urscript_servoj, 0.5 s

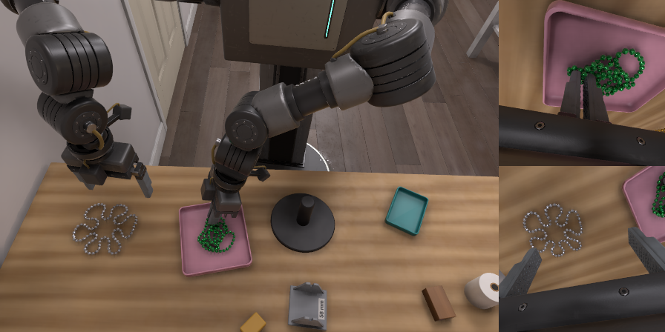R joints 120 33 -123 95 -72 24 148, 555 -302 157, 0 0 -100, 0 100 0, 110. L joints 104 -12 -121 85 -43 1 120, 530 -128 30, 23 -28 -93, 93 36 12, 6. Torso joints 650. Base. Camera 859 13 723, -57 -10 -82, -16 99 -1
servoj([2.1025, 0.5734, -2.1536, 1.6561, -1.2604, 0.4161, 2.5882]) # right
rq_move(0) # right
servoj([1.8156, -0.2151, -2.1127, 1.4789, -0.7510, 0.0128, 2.1007]) # left
rq_move(242) # left
set_torso([0.650])
set_base([0.000, 0.000, 0.0000])

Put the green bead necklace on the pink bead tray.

servoj([2.1029, 0.5728, -2.1538, 1.6545, -1.2609, 0.4173, 2.5872]) # right
servoj([1.8108, -0.2140, -2.1131, 1.4720, -0.7488, 0.0216, 2.0964]) # left
rq_move(191) # left
set_base([0.000, 0.000, -0.0001])
